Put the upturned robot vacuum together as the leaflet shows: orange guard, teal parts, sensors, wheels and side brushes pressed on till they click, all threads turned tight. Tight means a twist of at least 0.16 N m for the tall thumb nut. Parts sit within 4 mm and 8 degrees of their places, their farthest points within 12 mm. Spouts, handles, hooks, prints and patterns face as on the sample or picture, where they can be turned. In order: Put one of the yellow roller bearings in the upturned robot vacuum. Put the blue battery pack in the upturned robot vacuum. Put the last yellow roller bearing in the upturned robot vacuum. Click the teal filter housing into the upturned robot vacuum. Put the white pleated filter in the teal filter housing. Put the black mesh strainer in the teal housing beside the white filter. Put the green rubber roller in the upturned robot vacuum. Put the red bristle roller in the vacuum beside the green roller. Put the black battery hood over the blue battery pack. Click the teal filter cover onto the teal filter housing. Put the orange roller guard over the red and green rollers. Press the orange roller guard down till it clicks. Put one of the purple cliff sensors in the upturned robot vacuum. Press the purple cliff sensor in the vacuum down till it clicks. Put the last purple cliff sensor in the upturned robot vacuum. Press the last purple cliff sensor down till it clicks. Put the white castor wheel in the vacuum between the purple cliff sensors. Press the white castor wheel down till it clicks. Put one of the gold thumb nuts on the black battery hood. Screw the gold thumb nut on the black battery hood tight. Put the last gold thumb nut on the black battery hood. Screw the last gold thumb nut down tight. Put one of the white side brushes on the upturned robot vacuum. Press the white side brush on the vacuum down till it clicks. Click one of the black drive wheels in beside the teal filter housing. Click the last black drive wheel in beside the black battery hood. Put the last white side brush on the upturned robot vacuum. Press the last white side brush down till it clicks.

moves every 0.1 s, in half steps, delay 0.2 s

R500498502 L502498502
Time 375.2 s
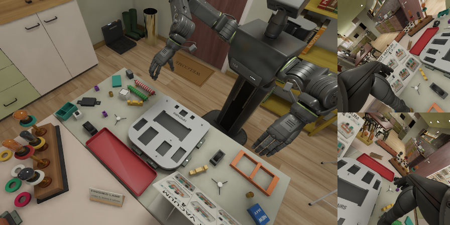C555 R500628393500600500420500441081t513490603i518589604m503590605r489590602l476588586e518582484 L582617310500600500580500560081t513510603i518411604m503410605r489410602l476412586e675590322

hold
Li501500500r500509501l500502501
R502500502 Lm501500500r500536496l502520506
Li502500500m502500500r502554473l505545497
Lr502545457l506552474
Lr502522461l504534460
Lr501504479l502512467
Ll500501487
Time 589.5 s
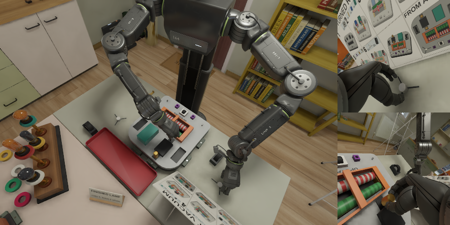C555 R511672342500600501594501467015t513523604i520551606m505550605r491536547l481535543e449606407 L567690293500600500516500599040t513487604i520435605m505434605r492466555l482468550e618602357

hold
hold
hold
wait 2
R497498504 L497498504
L495496505
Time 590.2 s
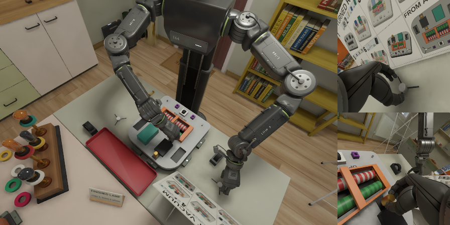C555 R511675341499600500594501466015t513523604i520551606m505550605r491536547l481535543e451608406 L567690293500600500516500599040t513487604i520435605m505434605r492466555l482468550e618602357

R497498504t500513496m500495498
hold
hold
hold
R498500502500500498500
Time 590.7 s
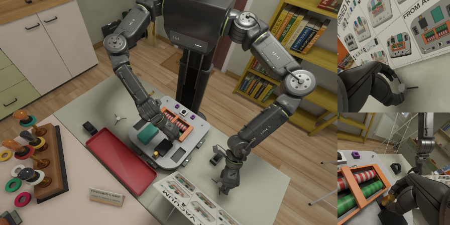C555 R511675341500600500594500466015t512523604i520551606m505550605r491536547l481535543e451608407 L566690294500600500516500599040t513487604i520435605m505434605r492466555l482468550e618602357

R498500502501500496500
R498502500503500494500
R500504502
R500508502
R500510502
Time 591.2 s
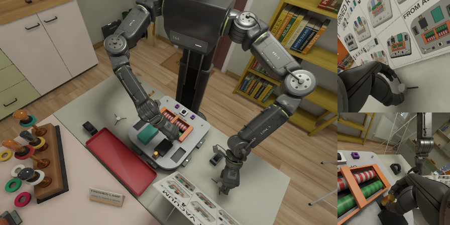C555 R511675341502600501594499466015t512523604i520551606m505550605r491536547l481535543e451609407 L566690294500600500516500599040t513487604i520435605m505434605r492466555l482468550e618602357

R501512504
R499512504
R499510504
R498506502
hold
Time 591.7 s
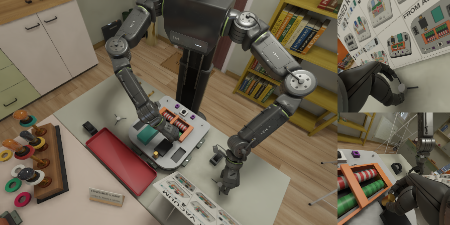C555 R511678341503600502594498466015t512523604i520551606m505551605r491536547l481535543e452611407 L566690294500600500516500599040t513487604i520435605m505434605r492466555l482468550e618602357

hold
R498500502500532500500
R496502503500564500500e474458501
R496502503500586498500
R497502504501588496500t502513497i498491497e487440492
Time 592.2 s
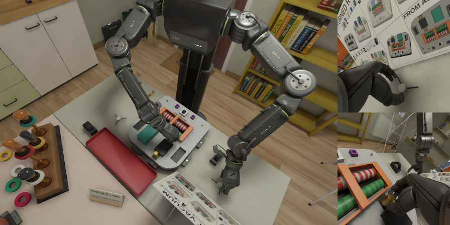C555 R511678341502600502591499458015t512524604i520551606m505551605r491536547l481535543e452611407 L566690294500600500516500599040t513487604i520435605m505434605r492466555l482468550e618602357

R499502506501582496500e490486501
R499502506502580498500
R499502504500594500500 L498498502
R499502504498612500500
R498500502496598501500t504512497
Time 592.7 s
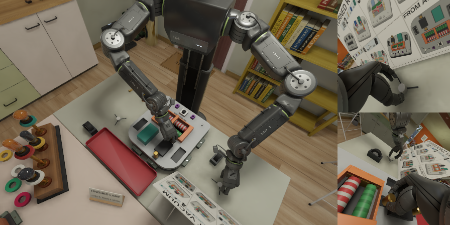C555 R511679341504600501549499413015t511524604i520552606m505551605r491536547l481535543e447603407 L566690293500600500516500599040t513487604i520435605m505434605r492466555l482468550e618602357

R498500502496562501500
hold
hold
hold
Rt502512497
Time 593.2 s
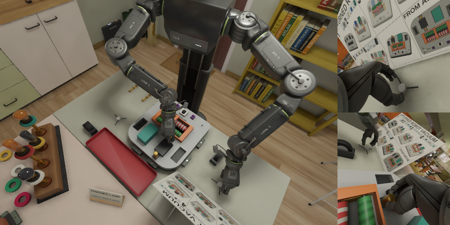C555 R510679341504600498500498400015t512524604i520552606m505551605r491536547l481535543e450614409 L566690294500600500516500599040t513487604i520435605m505434605r492466555l482468550e618602357

Rt501505499i500496499m500498499
Rt500499500i500501500m500501500
Rt500499500
Rt500499500i499502500m500502500
Rt500498500i500502500m500502500
Rt500496500i500504500m500504500
Rt501493500i500509500m500509500r500500503l500499503
Rt501495500i500507500r500499503l500499502
Rt501498500r500498506l500499504
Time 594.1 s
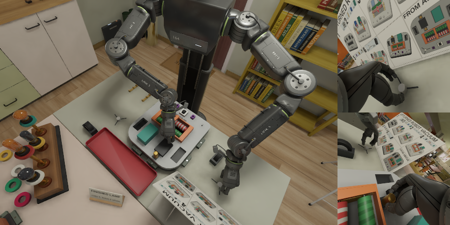C555 R510679341503600498500498400021t512520604i520555606m505554605r491536547l481535543e450614409 L566690294500600500516500599040t513487604i520435605m505434605r492466555l482468550e618602357

Rr500499503l501498503
Rt500501500l501498503
Rr500500502l501499502
Rl501499502
Rl500500502
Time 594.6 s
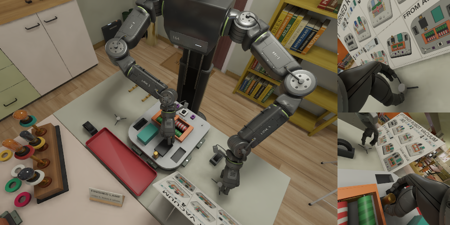C555 R510679341503600498500498400033t513517604i520562606m505562605r491534553l482533548e450614409 L566690294500600500516500599040t513487604i520435605m505434605r492466555l482468550e618602357

R499500496502500502500r500500502
R500500488505500505500
R508500481505498507500
R517500480503494506500
R519498479500490502500
R517498480498490500500t502506500
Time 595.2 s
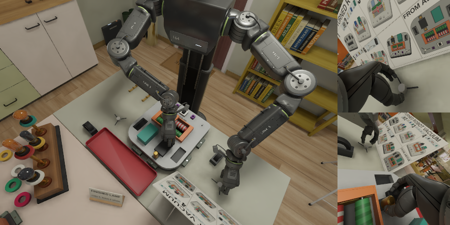C555 R511679338500600500500500400036t512514605i520562606m505562605r491534555l482532550e452613408 L566690294500600500516500599040t513487604i520435605m505434605r492466555l482468550e618602357

R505498479498490500500t502509499
R497500478498490500500t501512499
R487500479500490500500t499513499
R480500484500490500500t496513499
R475500493500490500500t493509499
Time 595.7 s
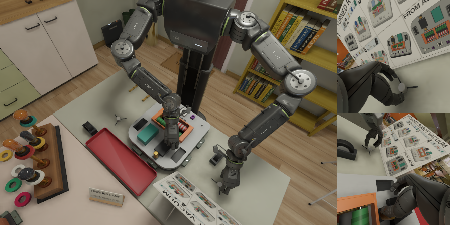C555 R514679334500600500508500400036t518513605i520562606m505562605r491534555l482533550e457613405 L567690294500600500516500599040t513487604i520435605m505434605r492466555l482468550e618602357

R472500502498490500500t492504499
R477500511498488500500t492499500
R486500520500488500500t495496500e481490507
R497498523500488500500t497494501
R505498526500490500500t499494501
